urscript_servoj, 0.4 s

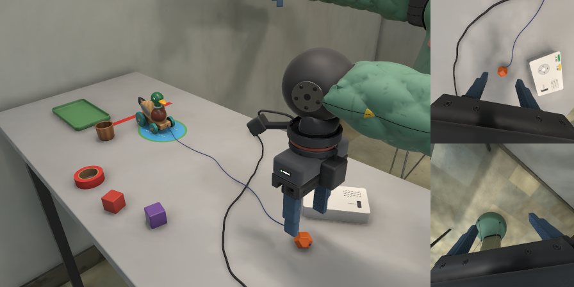R joints 88 65 -57 126 -71 115 -114, 552 -324 1038, 0 0 -100, 0 -100 0, 110. L joints 84 83 -76 114 92 -97 -17, 626 552 866, 0 0 -100, -75 -67 0, 60. Torso joints 463. Camera 740 968 1239, 4 -86 -50, -100 -1 -6
servoj([1.5370, 1.1288, -0.9911, 2.2061, -1.2390, 2.0113, -1.9940]) # right
rq_move(0) # right
servoj([1.4667, 1.4410, -1.3272, 1.9815, 1.6112, -1.6978, -0.2992]) # left
rq_move(116) # left
set_torso([0.463])

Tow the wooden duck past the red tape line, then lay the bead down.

servoj([1.5147, 1.4220, -1.2630, 1.9595, 1.6583, -1.8005, -0.2942]) # left
rq_move(93) # left
